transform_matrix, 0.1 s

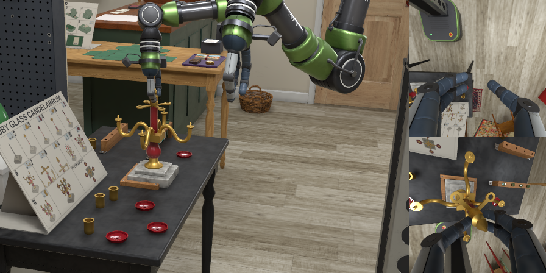R 663 -8 1016, 0 -35 -94, 16 -93 34, 16, tips 0 -17 144, 12 17 146, -12 15 146. L 342 525 1186, 1 -3 -100, 9 100 -3, 34, tips 0 26 146, 12 -25 146, -12 -25 147. Base. Camera 171 1724 1491, 18 -93 -32, -98 -20 3
right matrix: 0.987 0.158 0.004 0.663 0.150 -0.925 -0.348 -0.008 -0.051 0.344 -0.938 1.016; gripper: 0.016; thumb: 0.000 -0.017 0.144; index: 0.012 0.017 0.146; middle: -0.012 0.015 0.146
left matrix: -0.996 0.090 0.014 0.342 0.089 0.996 -0.029 0.525 -0.016 -0.027 -0.999 1.186; gripper: 0.034; thumb: 0.000 0.026 0.146; index: 0.012 -0.025 0.146; middle: -0.012 -0.025 0.147
base: 0.000 0.000 0.000

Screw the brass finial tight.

right matrix: 0.880 -0.438 -0.185 0.667 -0.475 -0.825 -0.306 -0.009 -0.019 0.357 -0.934 1.016; gripper: 0.001; thumb: 0.000 -0.008 0.141; index: 0.012 0.012 0.144; middle: -0.012 0.011 0.144
left matrix: -0.996 0.090 0.013 0.342 0.089 0.996 -0.028 0.524 -0.015 -0.027 -1.000 1.186; index: 0.012 -0.026 0.147; middle: -0.012 -0.026 0.147
